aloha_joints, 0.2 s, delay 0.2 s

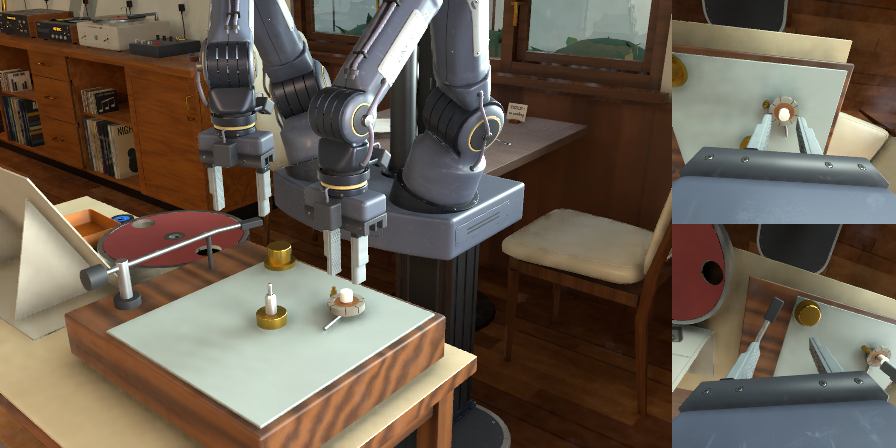R joints -35 41 -1 93 -19 59 26, 427 23 195, 0 -1 -100, -35 94 0, 72. L joints -14 27 -23 107 -14 47 4, 435 258 153, 0 0 -100, -1 100 0, 36. Torso joints 524. Base. Camera 1108 873 593, -68 -64 -37, -68 74 -3
[-0.250, 0.465, -0.397, 1.871, -0.242, 0.815, 0.068, 0.32, -0.614, 0.711, -0.009, 1.628, -0.329, 1.037, 0.449, 0.65, 0.524, 0.000, 0.000, 0.000]

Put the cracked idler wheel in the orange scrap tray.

[-0.223, 0.517, -0.391, 1.876, -0.234, 0.753, 0.060, 0.32, -0.614, 0.711, -0.010, 1.628, -0.329, 1.037, 0.449, 0.65, 0.524, 0.000, 0.000, 0.000]
